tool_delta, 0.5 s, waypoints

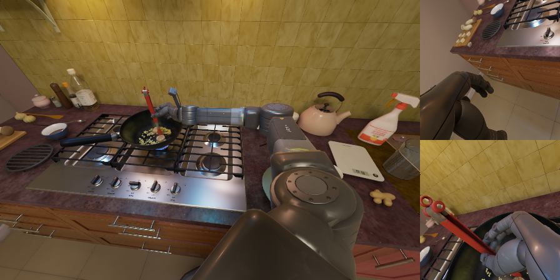R -258 381 602, -93 37 1, 3 5 100, 6, tips 15 35 124, 23 56 125, 6 57 124, -10 43 56, -22 42 51. L -485 345 -22, 0 100 0, 72 0 -70, 68, tips 15 -5 125, 24 -88 125, 7 -89 126, -10 -41 66, -22 -39 59. Base. Head -46 42. Camera 569, 0 67 74, 100 0 0

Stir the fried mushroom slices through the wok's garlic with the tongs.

R517445549500500500494t502514495i499493497m500493498r500500500l500500500 L500499500500500500501t500501500i500500500m500499500r500499500l500500499 B500500500 E504501
